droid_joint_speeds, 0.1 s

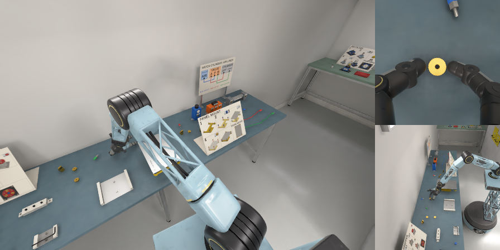R joints -24 60 0 87 50 0 39, 873 361 27, 49 22 -84, 42 -91 1, 30, tips 0 -29 175, 30 122 158, 0 25 176, -30 122 159. Torso joints 630. Base. Camera 17 170 928, 68 -30 -68, -40 -92 0

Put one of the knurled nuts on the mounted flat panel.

[-0.02, 0.02, -0.03, -0.03, 0.01, 0.02, 0.01, 0.75, 0.000, 0.000, 0.000, 0.000, 0.000, 0.000, 0.000, 0.000, 0.000, 0.000, 0.000, 0.000, -0.001, 0.000, 0.000, 0.00]
